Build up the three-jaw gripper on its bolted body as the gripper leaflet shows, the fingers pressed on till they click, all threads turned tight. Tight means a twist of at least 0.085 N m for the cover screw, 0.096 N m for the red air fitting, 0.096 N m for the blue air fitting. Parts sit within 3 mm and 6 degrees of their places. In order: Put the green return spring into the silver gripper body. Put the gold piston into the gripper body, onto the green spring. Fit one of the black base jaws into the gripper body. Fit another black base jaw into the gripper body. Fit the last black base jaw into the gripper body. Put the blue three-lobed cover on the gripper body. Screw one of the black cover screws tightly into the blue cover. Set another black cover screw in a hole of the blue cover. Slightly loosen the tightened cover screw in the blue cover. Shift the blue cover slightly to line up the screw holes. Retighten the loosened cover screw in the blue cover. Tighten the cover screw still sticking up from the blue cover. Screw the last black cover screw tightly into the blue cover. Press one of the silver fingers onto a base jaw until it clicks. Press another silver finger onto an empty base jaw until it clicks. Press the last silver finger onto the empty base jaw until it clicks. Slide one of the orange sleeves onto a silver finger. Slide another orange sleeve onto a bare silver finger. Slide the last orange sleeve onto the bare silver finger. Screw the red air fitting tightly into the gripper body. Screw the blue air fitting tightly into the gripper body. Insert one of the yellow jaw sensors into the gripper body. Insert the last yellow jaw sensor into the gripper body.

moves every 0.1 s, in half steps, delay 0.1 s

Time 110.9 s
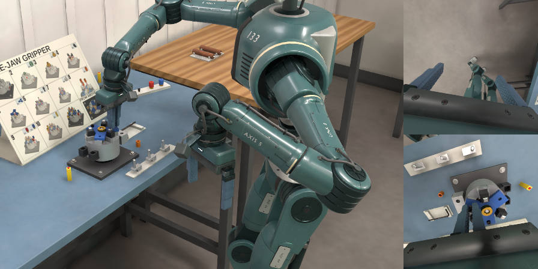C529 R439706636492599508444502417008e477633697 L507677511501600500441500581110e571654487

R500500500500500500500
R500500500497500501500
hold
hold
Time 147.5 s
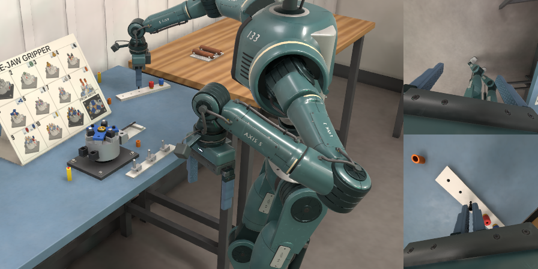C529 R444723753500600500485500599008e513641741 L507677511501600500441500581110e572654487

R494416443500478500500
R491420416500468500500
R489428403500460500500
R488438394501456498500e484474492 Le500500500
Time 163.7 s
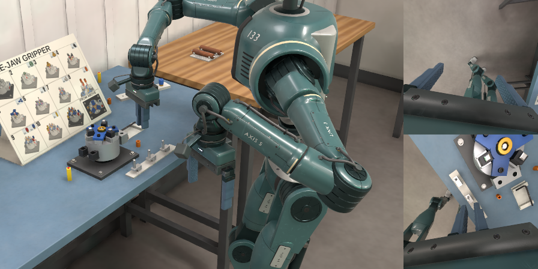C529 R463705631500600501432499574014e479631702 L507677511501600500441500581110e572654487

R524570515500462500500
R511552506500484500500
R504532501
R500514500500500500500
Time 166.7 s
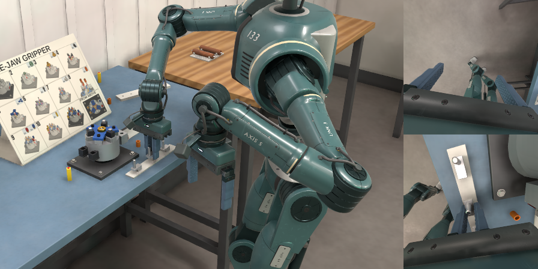C529 R468729633500600500416500554015e480645702 L507677511501600500441500581110e572654487

R472420503500490500500
R445416506501478498500e497448503
R423420509501470498500e496452499
R407426512498464499500e496464492
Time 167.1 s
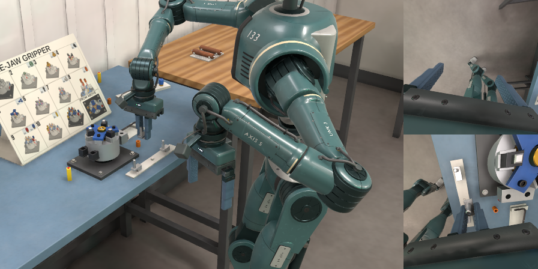C529 R460712634500600500410500545015e480636704 L507677511501600500441500581110e572654487

R402436513498462499500
R404444513500464500500
R414464510500466500500
R429484509500472500500
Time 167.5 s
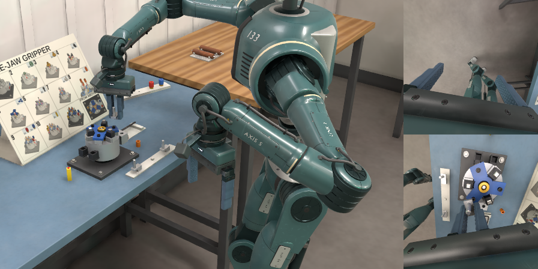C529 R439698637502600499402502519015e478630701 L507677511501600500441500581110e572654487

R456504506499482502500
R482516502
R496514501
hold
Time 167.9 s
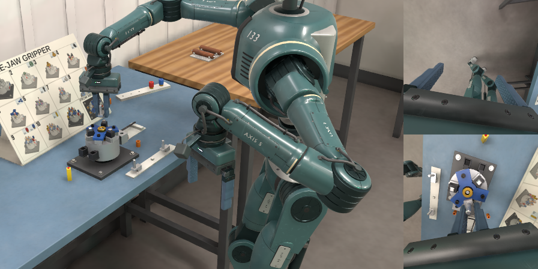C529 R431700638501600499400501508015e477631697 L507677511501600500441500581110e572654487

R500500500
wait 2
R501504503500498500500
R502508505
R502510505
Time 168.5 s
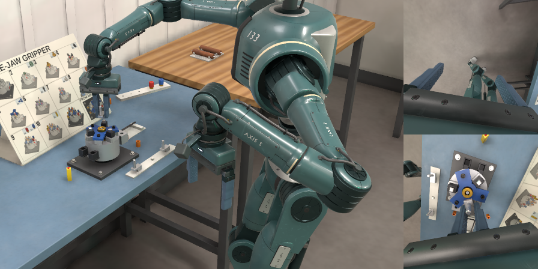C529 R431700638501600499400501507015e477632697 L507677511501600500441500581110e572654487

R502510505
R502510507
R500508506
R501508504
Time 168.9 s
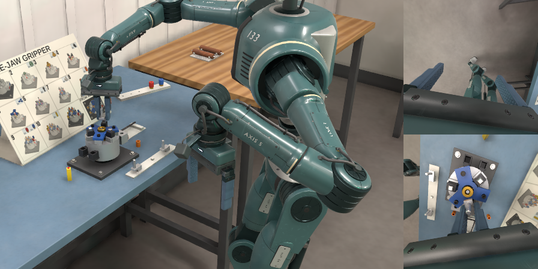C529 R431702639501600499400501507015e477632698 L507677511501600500441500581110e572654487

R501510504
R502510501
R501510498
R499508497
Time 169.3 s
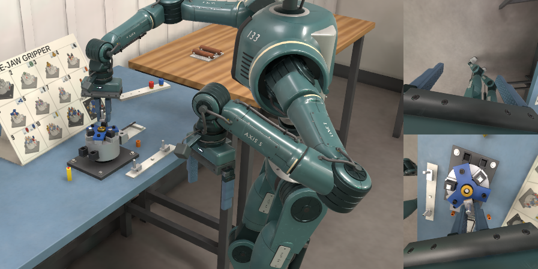C529 R432705640501600499400501507015e477634698 L507677511501600500441500581110e572654487

R500506500
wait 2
R500506500
R500508500
R500512500
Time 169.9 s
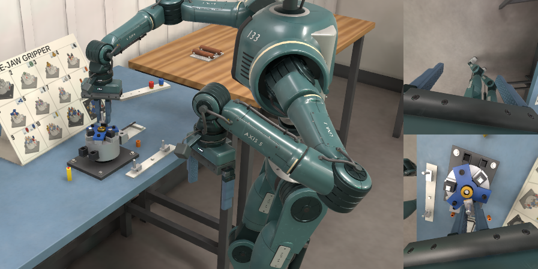C529 R431705640501600499400501507015e477634698 L508677511500600500441500581110e572654487

R500516500
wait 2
R502510501
R502506501
R500502500
R500498500
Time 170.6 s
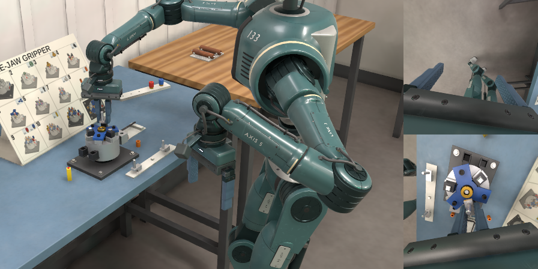C529 R431705640501600499400501507015e477634698 L507677511501600500441500581110e572654487

hold
R500498500
hold
R500498500
hold
R500506500
R500512500
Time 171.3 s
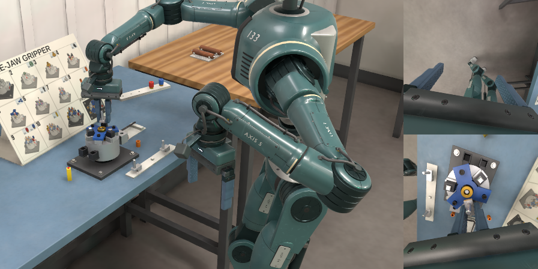C529 R431705640501600499400501507015e477634698 L507677511501600500441500581110e572654487

R500516500
R500520500
R502522501
R502520501
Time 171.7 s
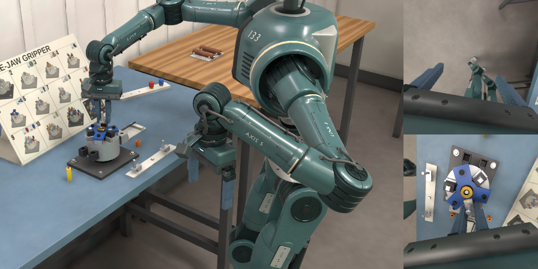C529 R431705640501600499400501507015e477634698 L508677511500600500441500581110e572654487

R500512500
R500504500
R500498500
R501496498
R501494498
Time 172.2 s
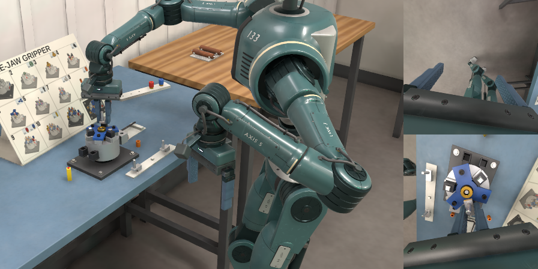C529 R431705640501600499400501507015e477634698 L507677511501600500441500581110e572654487

hold
hold
R500500500
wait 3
R502500501500500500510
R502500501500500500507
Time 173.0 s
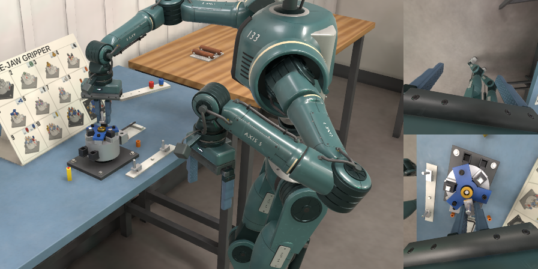C529 R431705640501600499400501507015e477634698 L507677511501600500441500581110e572654487

R500500500
hold
R500496500
R500484500
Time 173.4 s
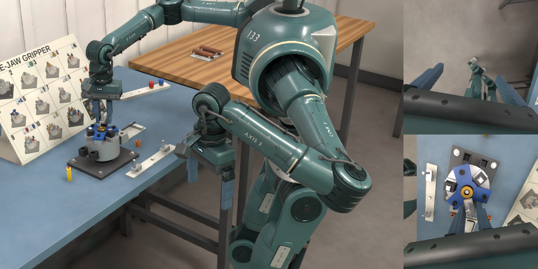C529 R431705640501600499400501507022e477634698 L507677511501600500441500581110e572654487

R500466500
R500446500
R502426501
R502404501
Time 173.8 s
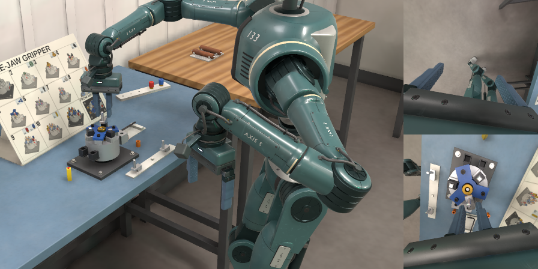C529 R431696640501600499400501507022e478628699 L507677511501600500441500581110e572654487

R519400500
R556418504
R590448510
R609482515500504500500
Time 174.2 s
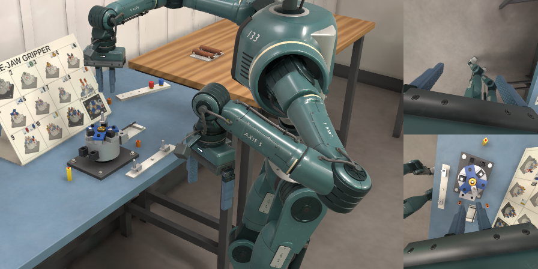C529 R437678640501600499400501507022e480621703 L507677510501600500441500581110e572654487

R612518518500510500500e531498557
R604552519501520498500e527510550
R591578519501530498500
R574598519501538498500
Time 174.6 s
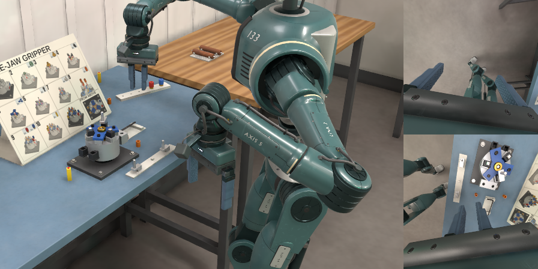C529 R462683644500600499402500518022e488622717 L507677511501600500441500581110e572654487

R561604519501542498500
R555606519500542500500
R545598516500536500500
R530586510500524500500e502542501
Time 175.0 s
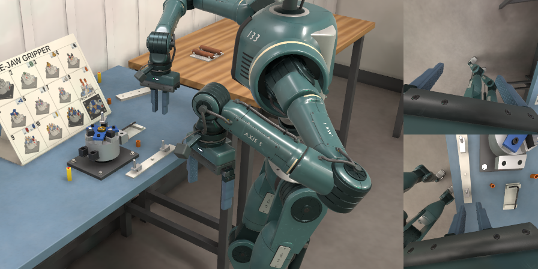C529 R474702648500600500410500544022e489630721 L507677511501600500441500581110e572654487

R515568505500512500500e498528495
R506544502
R500524500
R500510500
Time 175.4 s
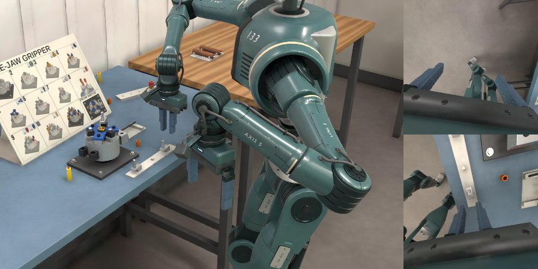C529 R479718650500600500416500554022e489638720 L507677511501600500441500581110e571654487

hold
R500500500
hold
R498502499500500500506
R497508497500502500500
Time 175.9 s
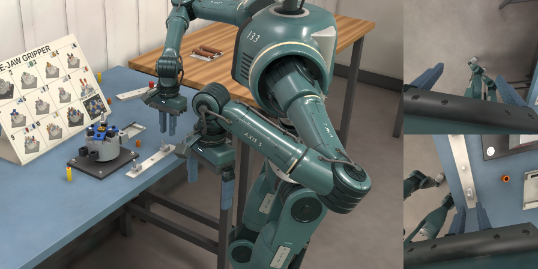C529 R479719650500600500416500554022e489638720 L507677511501600500441500581110e571654487

R498520495
R496534492500502500500
R496544494
R497548497
